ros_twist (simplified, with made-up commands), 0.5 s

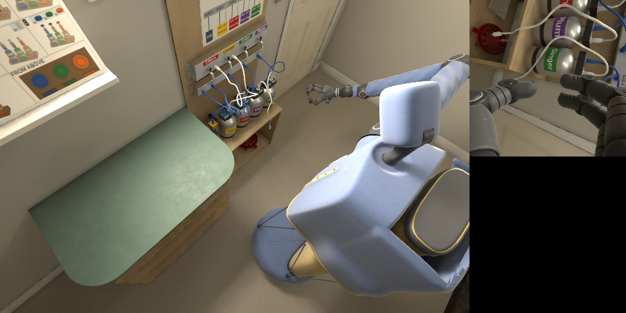R 610 -630 755, 75 45 -48, 43 21 88, 30, tips 0 -27 158, 15 26 160, -15 26 160. Base. Camera 135 553 1950, 33 -35 -88, -67 -74 5

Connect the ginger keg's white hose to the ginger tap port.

twist: {linear: {x: -0.021, y: 0.091, z: -0.183}, angular: {x: -1.30, y: -0.48, z: 0.90}}
gripper: {position: 0.031}
thumb: {thumb_x: 0.000, thumb_y: 0.000, thumb_z: 0.000}
index: {index_x: 0.000, index_y: 0.000, index_z: 0.000}
middle: {middle_x: 0.000, middle_y: 0.000, middle_z: 0.000}
cmd_vel: {linear: {x: 0.000, y: 0.000}, angular: {z: 0.000}}
